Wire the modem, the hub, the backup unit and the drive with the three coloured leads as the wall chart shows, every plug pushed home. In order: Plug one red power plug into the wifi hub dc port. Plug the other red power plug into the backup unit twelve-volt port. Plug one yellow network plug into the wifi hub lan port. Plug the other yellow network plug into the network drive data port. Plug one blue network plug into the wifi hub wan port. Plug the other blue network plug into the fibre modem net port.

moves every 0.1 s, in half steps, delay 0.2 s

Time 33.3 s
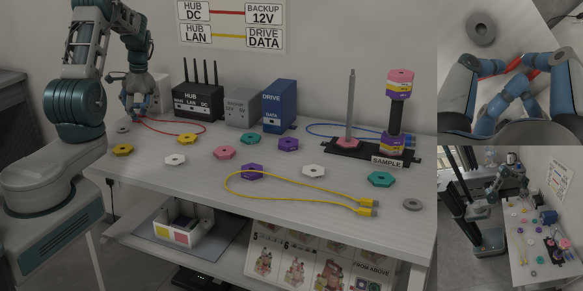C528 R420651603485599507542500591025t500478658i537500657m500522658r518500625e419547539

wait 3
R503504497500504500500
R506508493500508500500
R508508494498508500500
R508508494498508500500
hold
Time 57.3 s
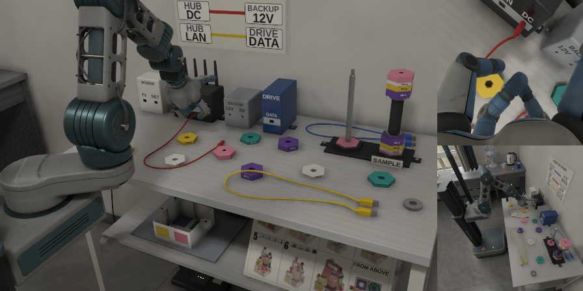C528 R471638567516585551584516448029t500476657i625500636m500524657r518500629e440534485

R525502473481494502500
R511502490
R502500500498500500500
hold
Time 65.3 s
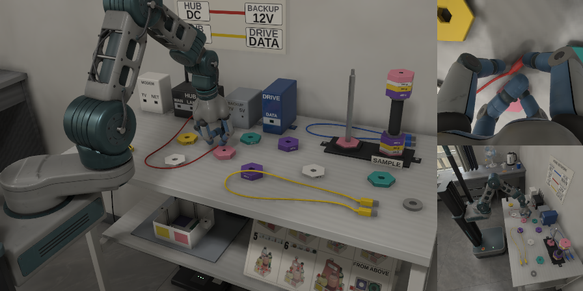C528 R487654548509599514587500451018t500478657i537500657m500514657r518500625e452542494

R503504505i499500500m500505502
Rm500505502
Ri500500501m500501501
Rm500498499
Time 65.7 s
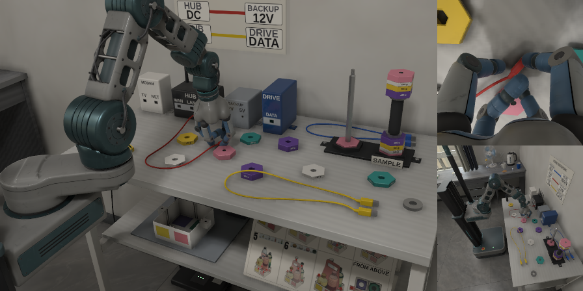C528 R488655549509599515587500451021t500478657i537500657m500517658r518500624e452542495

Ri501500501m500495498
Ri502500501m500496498
Rm500498499
Rt500513500i503500501m500494500
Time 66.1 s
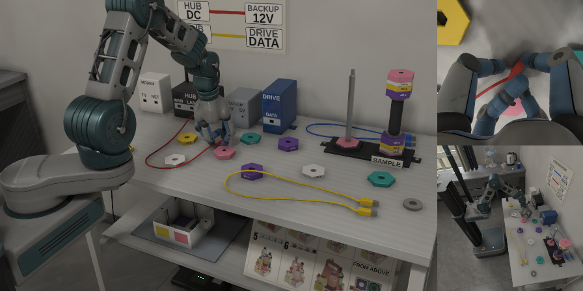C528 R488655549509599515587500450020t500478657i536500658m500517658r518500624e452542495

hold
hold
Ri501500500
Ri499500499
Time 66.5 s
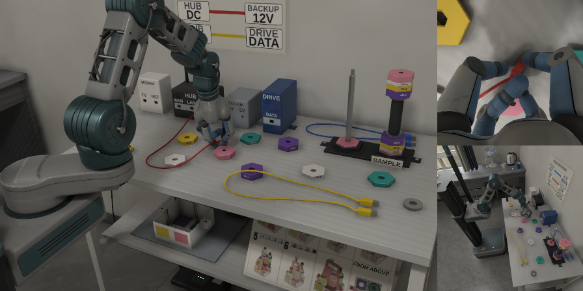C528 R488655549509599515587500450006t500486658i538500658m500512657r518500624e452542495

Ri497500499m500498500
Rt500501500i496500498m500497499
Rt500502500i495500498m500496499
Ri494500498
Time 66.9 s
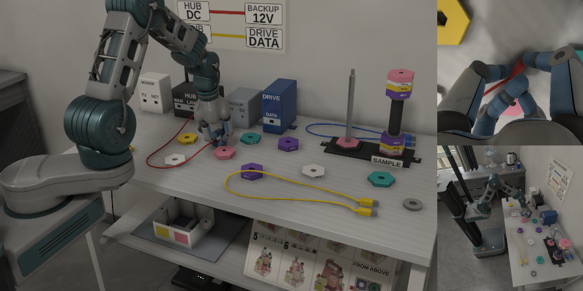C528 R488655549509599515587500451001t500490658i538500658m500510658r518500624e452542495

Rt500502499i494500499m500496498
Rt500502498i493500500
Rm500496497
hold
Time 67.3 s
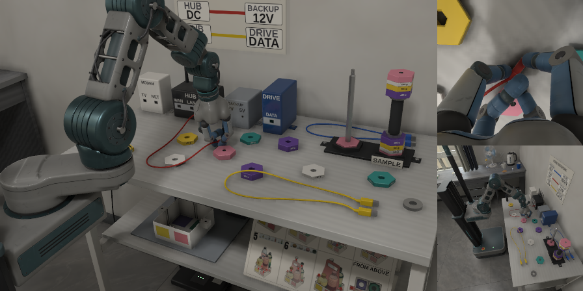C528 R488655549509599515587500450000t500490658i537500657m500510658r518500625e452542496

hold
Rt500504498i501500500m500496497r497500507
Rt500507497i501500499m500493495r494500510
Rt500509496m500490494r494500510
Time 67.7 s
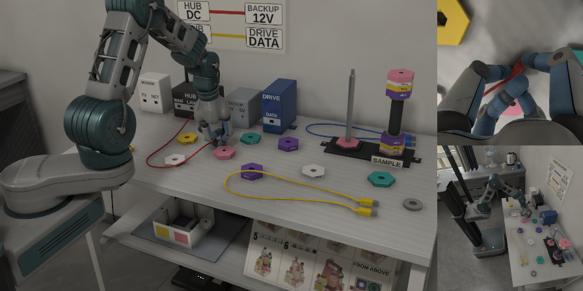C528 R488655549509598515587500450000t500490657i536500658m500509657r518500625e452542495

Rt500511495m500488492r494500509
Rt500511494m500485490r495500507
Rt500507496i497500500m500486491r495500507
Rt500504497i495500500m500486491r494500508
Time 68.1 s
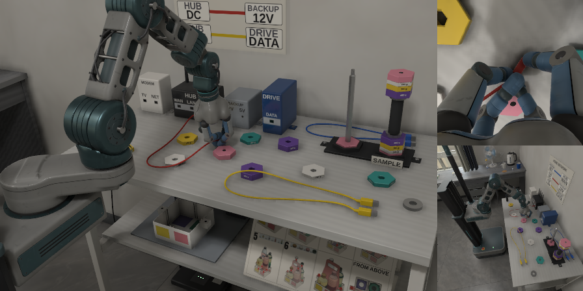C528 R488655549509599515587500450000t500496655i539500657m500506655r513500635e452542495

hold
hold
Rt500496502i514500500m500500501r493500508
Rt500494503i521500502r490500510
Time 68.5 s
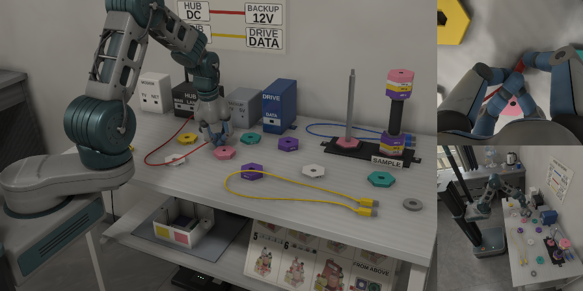C528 R488655549509599515587500450000t500496655i538500657m500505654r513500636e452542495

Rt500492503i521500502r488500511
Rt500496501i521500500m500497499r485500512
Rt500501499i521500498m500493496r484500512
Rt500507497i521500498m500490494r485500511
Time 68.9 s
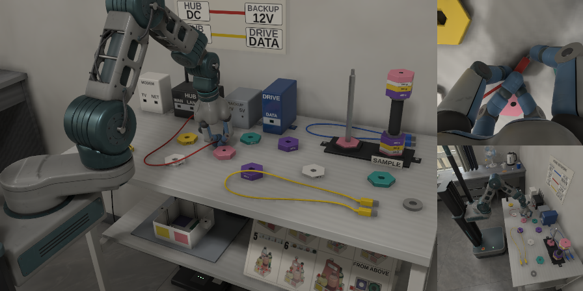C528 R488655549509599514587500450000t500491657i554500659m500509657r511500639e452543496

Rt500513494i521500496m500489492r487500510
Rt500517492i521500495m500488492r488500509
Rt500520489i521500493m500487491r490500508
Rt500522487i520500493m500484490r491500508
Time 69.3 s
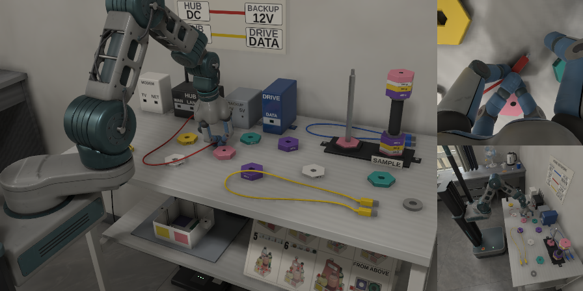C528 R488655549509599514587500450000t500489658i578500657m500509657r508500642e452543496

Rt500522485i515500494m500482489r492500508
hold
hold
R500488500
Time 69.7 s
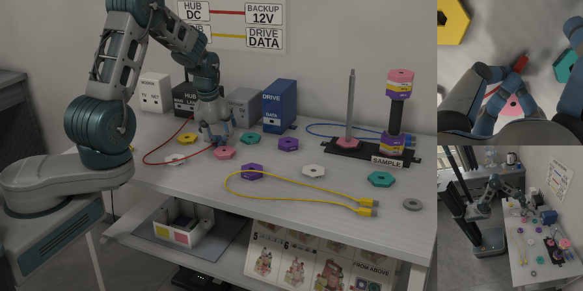C528 R488655549509599514587500450000t500493657i601500650m500510657r509500641e452543496

R500470500
R500458500
R500454500
R500466500
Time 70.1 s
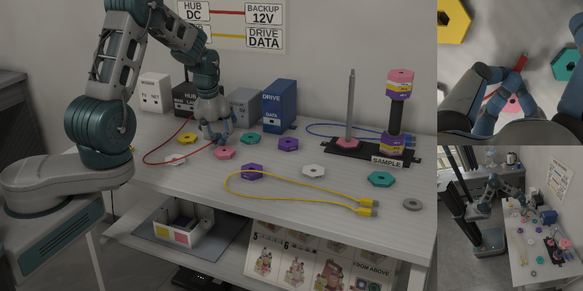C528 R488652549509599514587500450000t500494656i605500648m500510657r510500641e451541494

R500484500
hold
hold
R500498502
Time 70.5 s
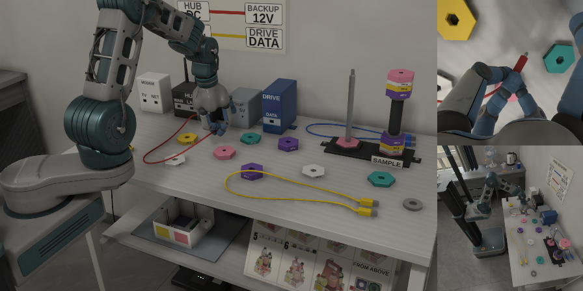C528 R488645549509599515587500450000t500494656i605500648m500510657r510500641e449539491

R499486504502502500500
R499474506505502497500
R498474510512502495500
R496484516516504492500
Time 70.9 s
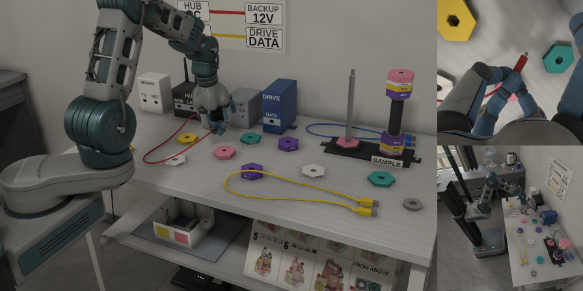C528 R488644550508599515587500450000t500494656i605500648m500510657r510500641e449539491

R495498521523504489500
R494510527530506487500
R493516529532506485500
R495520532532506485500t500499500i507500497m500494497r496500504
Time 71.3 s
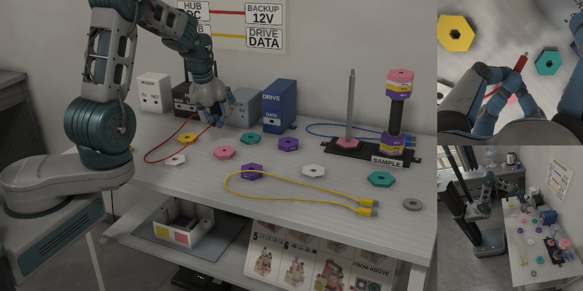C528 R487641553515595526585501448000t500494656i605500648m500510657r510500641e446536487

R497520532528504486500t500498500m500490495r494500506
R501520531523504489500i507500497m500486492
R505518532518504492500i506500497m500483490r492500508
R509520531514502493500t500504498i506500497m500482489r489500510
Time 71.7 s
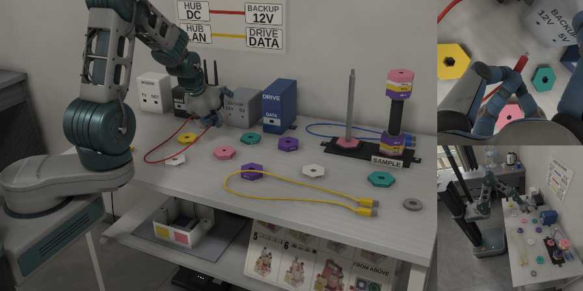C528 R486644561525585546583505445000t500492657i609500646m500510657r510500641e445537487

R513518532509500496500t500508497i506500497m500482489r486500511
R515514530
R510508519
Rt500505497i506500495m500496496r495500503
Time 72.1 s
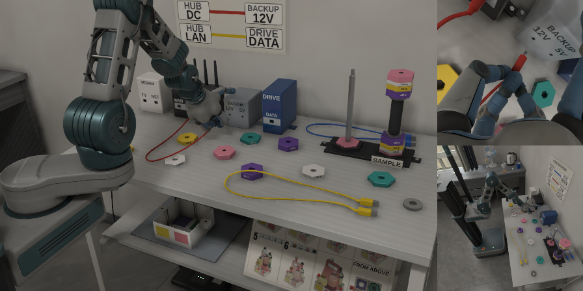C528 R488648568530579554583507444000t500490657i616500643m500508656r510500641e447540494

Rt500508495i507500495m500494495r492500505
Rt500510493m500493494r489500506
Rt500511493i504500497m500489493r486500509
Rt500512492m500486491r484500511
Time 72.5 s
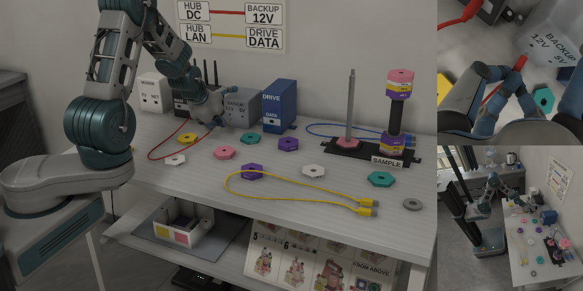C528 R489649570530578555583507444000t500492657i621500639m500509656r510500641e448541496

R501502502t500513492m500484491
R504502509
R507502512
R507502512
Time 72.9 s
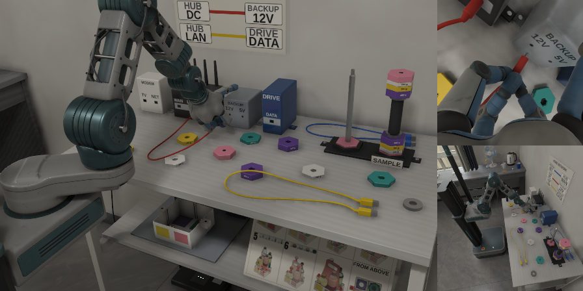C528 R490649570530578554583507444000t500493656i625500637m500509655r510500639e449541496

R506502510
R504500509
R504500507
R504500507
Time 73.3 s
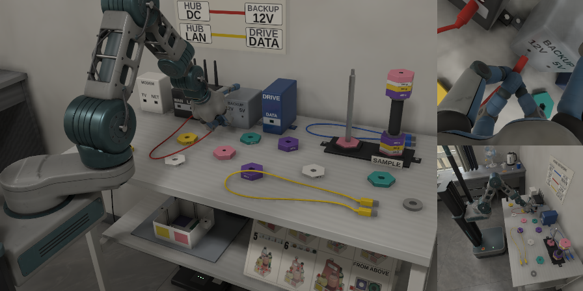C528 R491650573530578554583507444000t500493656i625500636m500508656r510500639e449542498

R503500507
Rt500501500m500496498r497500505
R501498502t500502500m500493497
Rt500503500m500490496
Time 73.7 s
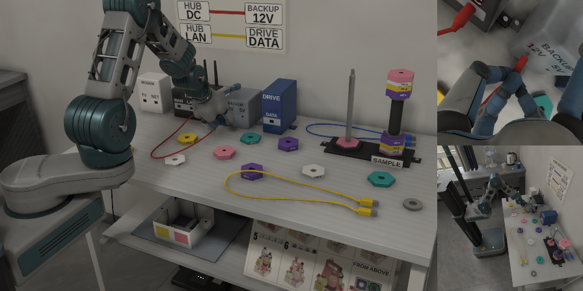C528 R492650574530579554583507444000t500493656i625500636m500508656r510500639e450543499

Rt500505498m500490496r496500506
Rt500510495m500483490r493500508
Rt500513492m500482489r490500509
Rt500516489r486500511
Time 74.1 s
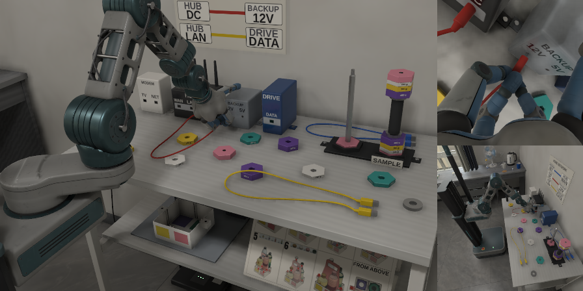C528 R492650574530578554583507444000t500492657i625500636m500509657r511500641e450543499

Rt500518487r483500512
Rt500519484
Rt500520483
hold
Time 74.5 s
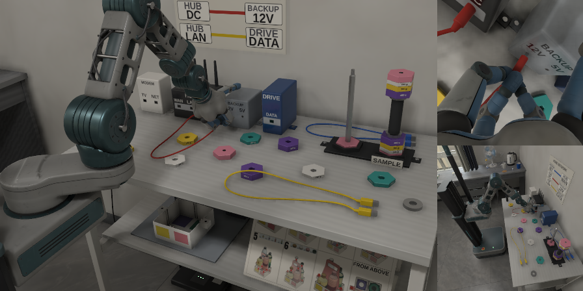C528 R492650574530578554583507444000t500493656i625500636m500508657r511500641e450543499

hold
hold
R501496502
R503494505500500498500
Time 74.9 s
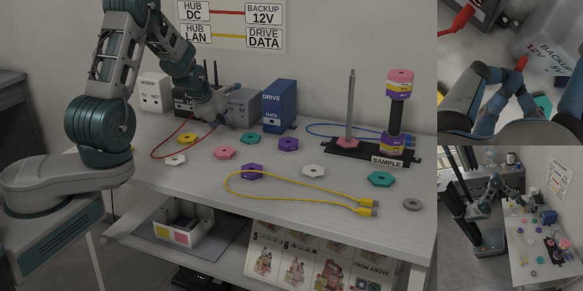C528 R492650574530578555583507444000t500495653i625500636m500508657r512500639e450543499

R506494510
R507496512
R509496514
R508498516502500500500t500498505m500493495r490500510
